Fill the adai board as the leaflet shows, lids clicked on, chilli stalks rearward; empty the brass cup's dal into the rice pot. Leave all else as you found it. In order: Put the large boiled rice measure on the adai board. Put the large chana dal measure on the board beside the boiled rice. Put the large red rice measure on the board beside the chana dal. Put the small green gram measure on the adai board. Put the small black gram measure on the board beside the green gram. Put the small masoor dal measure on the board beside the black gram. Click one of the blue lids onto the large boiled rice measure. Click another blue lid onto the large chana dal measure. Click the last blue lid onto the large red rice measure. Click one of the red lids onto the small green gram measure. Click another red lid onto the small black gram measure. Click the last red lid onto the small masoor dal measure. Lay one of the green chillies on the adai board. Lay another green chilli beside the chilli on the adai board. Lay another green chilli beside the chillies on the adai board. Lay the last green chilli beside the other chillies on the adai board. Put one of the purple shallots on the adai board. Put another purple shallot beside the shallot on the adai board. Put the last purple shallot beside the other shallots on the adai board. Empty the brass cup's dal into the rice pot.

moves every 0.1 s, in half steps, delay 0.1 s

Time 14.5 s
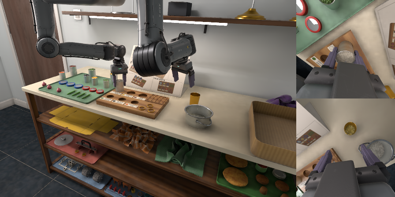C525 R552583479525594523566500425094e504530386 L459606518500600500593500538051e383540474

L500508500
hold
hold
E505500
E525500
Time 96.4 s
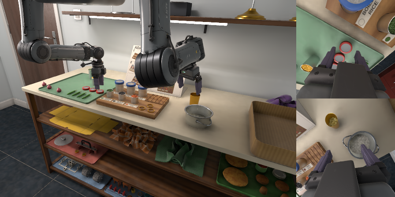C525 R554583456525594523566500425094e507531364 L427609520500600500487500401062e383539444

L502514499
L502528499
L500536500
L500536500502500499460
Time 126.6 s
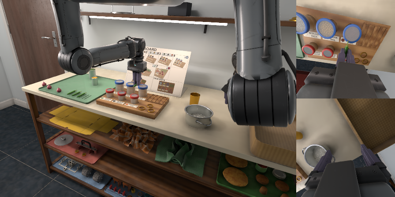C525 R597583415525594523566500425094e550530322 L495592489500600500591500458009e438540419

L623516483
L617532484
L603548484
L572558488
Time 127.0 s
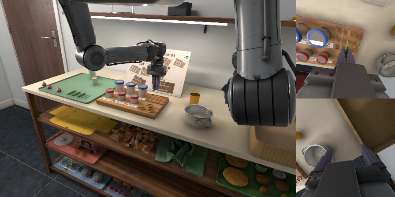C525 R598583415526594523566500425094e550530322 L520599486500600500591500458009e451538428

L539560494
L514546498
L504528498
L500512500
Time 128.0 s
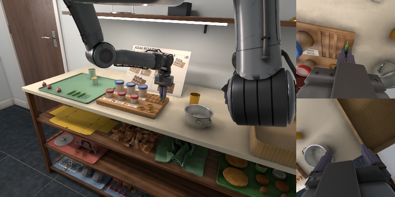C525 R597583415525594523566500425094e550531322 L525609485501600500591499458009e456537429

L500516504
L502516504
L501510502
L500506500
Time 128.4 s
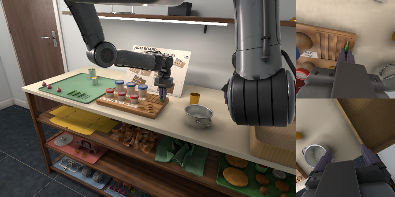C525 R597583415525594523566500425094e550531322 L525612485501600500591499458009e457536430

hold
hold
L500500500
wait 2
L500500500501500502506
hold
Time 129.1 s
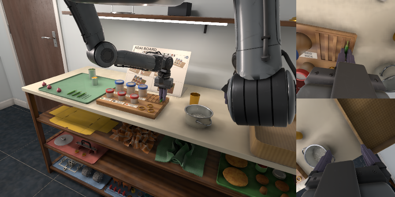C525 R597583415525594523566500425094e550531322 L525612485501600500591500458009e457536430

hold
hold
hold
hold
L500488500
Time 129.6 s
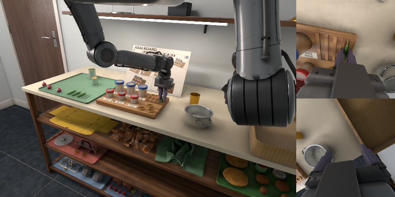C525 R597583415525594523566500425094e550531322 L525612485500600500591500458015e457536430

L500468500500498500500
L484444503500498500507
L457424507
L426430511
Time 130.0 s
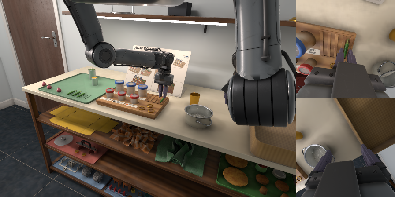C525 R598583415525594523566500425094e550531323 L523603486500600501591500459015e451538428

L397452516
L381474520
L374490520
L373502521
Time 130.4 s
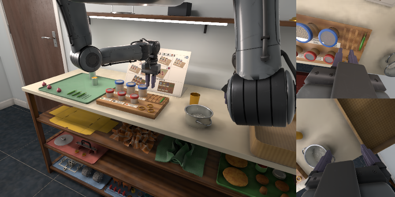C525 R597583415525594523566500425094e550531323 L500593490500600501591500459022e439540420

L375510522500502500500
L375514522
L375514522
L375514522
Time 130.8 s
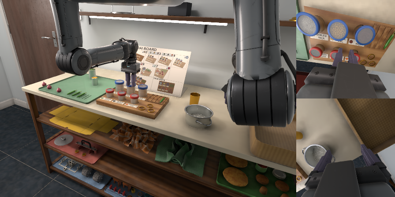C525 R597583415525594523566500425094e550531323 L476595494501600501591499458022e435540413

L375512522
L377512521
L375514522
L376514524
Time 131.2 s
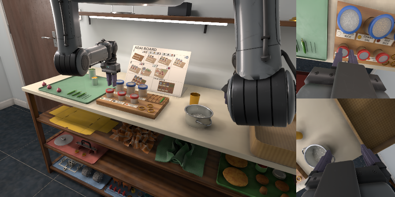C525 R597583415525594523566500425094e550531322 L445598499501600500591499458022e436540409

L376514524499502503500
L378514523
L378514523
L391522519
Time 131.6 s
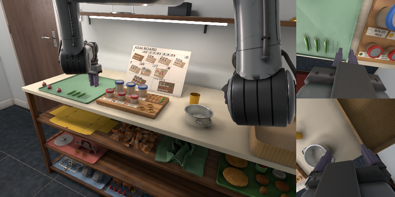C525 R597583415525594523566500425094e550531322 L417602504500600500590500457022e435540417

L420534514
L453536509
L481528502
L496516500
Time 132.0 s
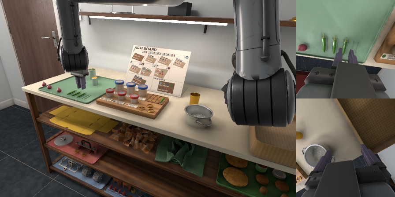C525 R597583415525594523566500425094e550531322 L402608507500600500590500457022e431540423

L500508500
hold
hold
L500512500
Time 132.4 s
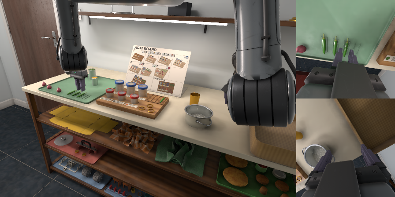C525 R597583415525594523566500425094e550531322 L402610507500600500590500457022e431540423

L501524497
L501532497
L500532500
L501524502
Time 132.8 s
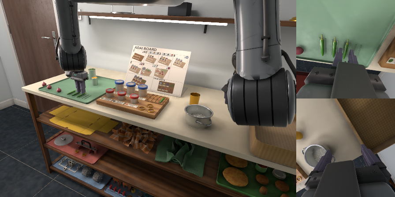C525 R597583415525594523566500425094e550531322 L402616506500600500590500457022e430540423

L501514502502500499486
hold
L499502498
hold
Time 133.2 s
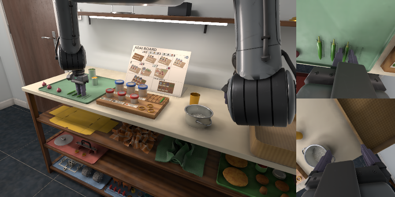C525 R597583415525594523566500425094e550531322 L402618507500600501590500457021e430540424

hold
hold
hold
hold
L502478499
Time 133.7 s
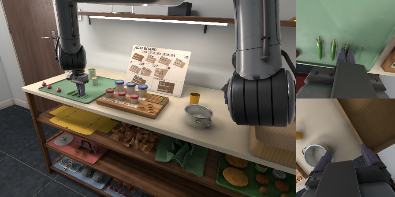C525 R597583415525594523566500425094e550531322 L402618507500600501590500457009e430540424

L506454499500498500500
L527428496
L552414493
L583424487
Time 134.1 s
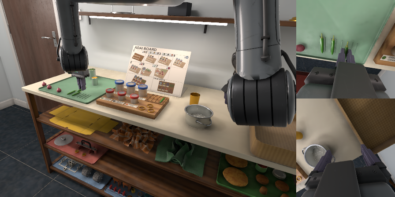C525 R597583415525594523566500425094e550531322 L408604506500600501591500458009e434540419

L605446483
L619464480
L625476478
L626486480
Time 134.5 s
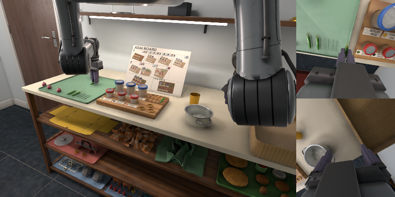C525 R597583415525594523566500425094e550531322 L429595502500600501591501458009e437540413

L626492480
L626494481
L626496480
L627496479
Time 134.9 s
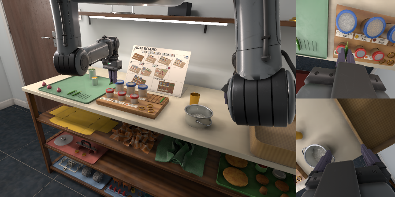C525 R597583415525594523566500425094e550531322 L460593497500600501591501458009e434540410

L627496479
L626496481
L626498481
L626504480
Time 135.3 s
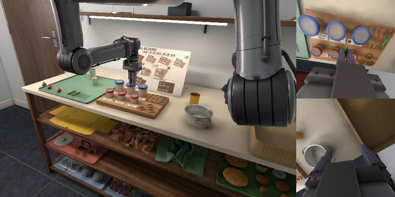C525 R597583415525594523566500425094e550531322 L488592493500600501591501458009e437540418

L624514480
L617532481
L608548484
L576558488
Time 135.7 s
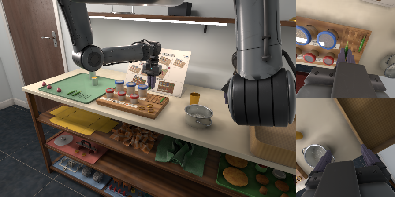C525 R597583415526594523566500425094e550530322 L514598489500600501591501458009e448539427

L543562493
L516548497
L504528498
L501512502
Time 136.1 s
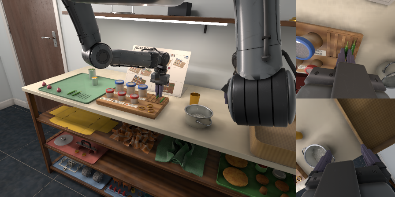C525 R597583415525594523566500425094e550530322 L520609488500600500591500458009e452537429

hold
L500500500
hold
hold
L499508503
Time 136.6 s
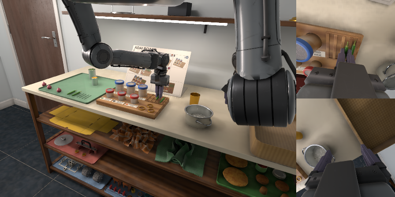C525 R597583415525594523566500425094e550531322 L520609488500600501591500458009e452537429

L500516504
L502514504
L501510502
L500506500
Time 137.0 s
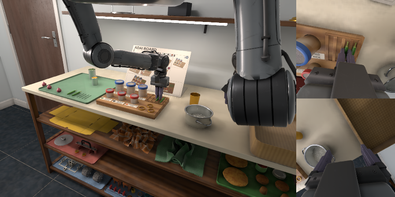C525 R597583415525594523566500425094e550531322 L520612488500600501591500458009e453537430

L499504498
hold
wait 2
L500500500500498500506
hold
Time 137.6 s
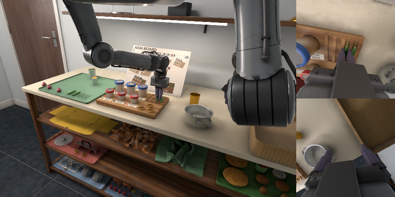C525 R597583415525594523566500425094e550531322 L520612488500600501591500458009e453537430

hold
hold
hold
hold
L500490500
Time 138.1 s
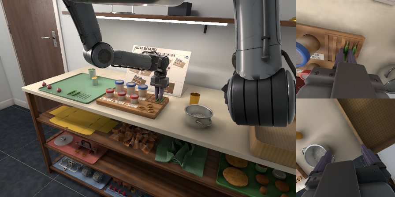C525 R597583415525594523566500425094e550531322 L520612488500600501591500458015e453537430

L500470500
L486446502498500501506
L463426507
L435428513500498500500
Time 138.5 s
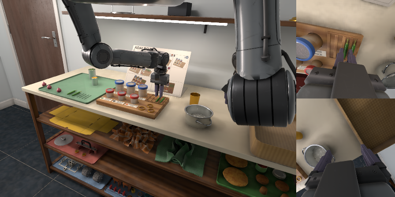C525 R598583415525594523566500425094e550531322 L519606488500600500591500458015e452538429

L406446516
L387468519
L381484520
L380496522
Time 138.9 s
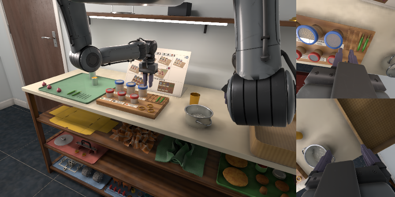C525 R597583415525594523566500425094e550531323 L497593492501600500591500459021e439540420

L382504521
L381508520
L381508520
L382508521
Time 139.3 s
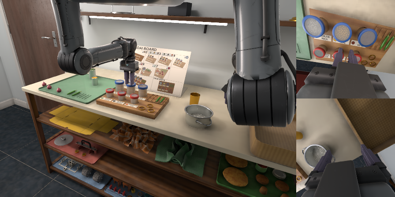C525 R597583415525594523566500425094e550531323 L470594497501600500591499459021e435540412

L382510521
L382510521
L380510522
L382508521
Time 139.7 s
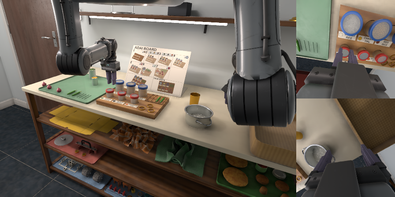C525 R597583415525594523566500425094e550531322 L444596501501600500591499459021e437540412

L382508521501498502500
L382508521
L380510522
L383514521
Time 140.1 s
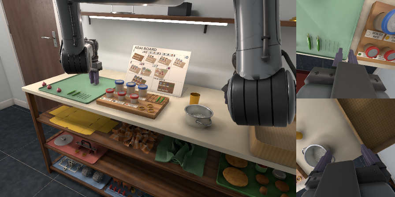C525 R597583415525594523566500425094e550531322 L418598506501600500592500460021e436540419

L385522520
L406534516
L437544512
L468542507
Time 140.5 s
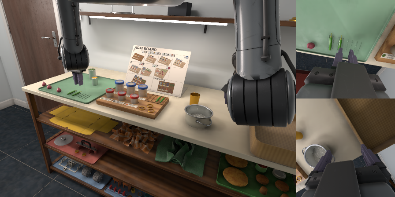C525 R597583415525594523566500425094e550531322 L395604510501600500592500460021e429539428

L487530502
L497516499
hold
hold
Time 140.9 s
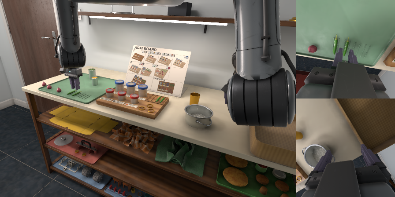C525 R597583415525594523566500425094e550531322 L392610510500600500592500460021e427539429

hold
L503512501500504500500
L503524501500506500500
L503532501500504500500
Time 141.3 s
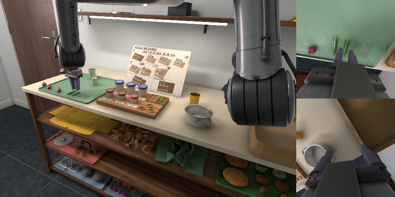C525 R597583415525594523566500425094e550531322 L393612511500600500591500458021e427539429

L501534502500502500500
L500526500
L500514500500500500487
L500506500
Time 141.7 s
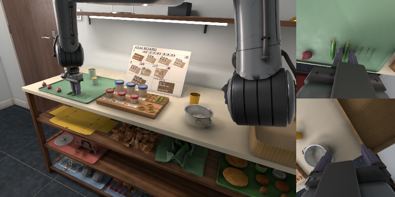C525 R597583415525594523566500425094e550531322 L393618511500600500590500457021e425538430

hold
hold
hold
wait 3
L502482499
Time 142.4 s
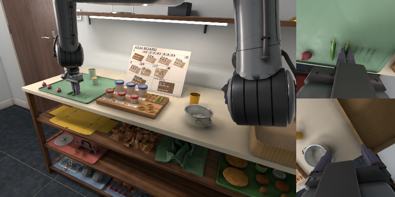C525 R597583415525594523566500425094e550531322 L393618511500600500590500457010e425538430

L508458498
L529434495500498500500
L556424491
L583432487
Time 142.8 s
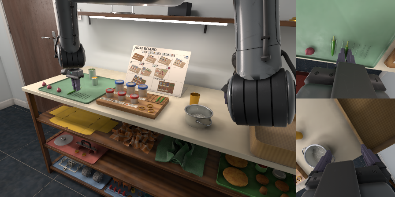C525 R597583415525594523566500425094e550531322 L397607510500600501591500458010e431540425

L603448484
L613464481
L617474479
L619482480
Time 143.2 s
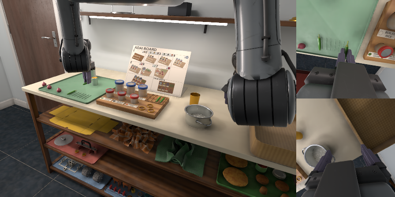C525 R597583415525594523566500425094e550531322 L419597506500600500591500458010e436540416

L619486480
L619488480
L619490480
L619490480
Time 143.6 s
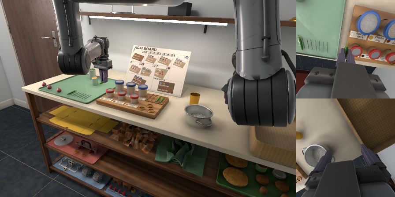C525 R597583415525594523566500425094e550531322 L446593502500600500591500458010e436540412

L617490481
L617490481
L619490480
L619492480
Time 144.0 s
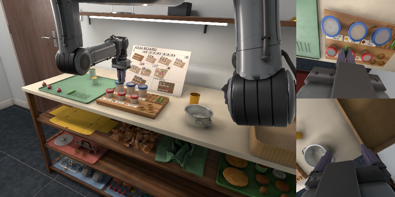C525 R597583415525594523566500425094e550531322 L472591497500600500591500458010e435540415

L617498481
L617508481
L616518482
L605538483
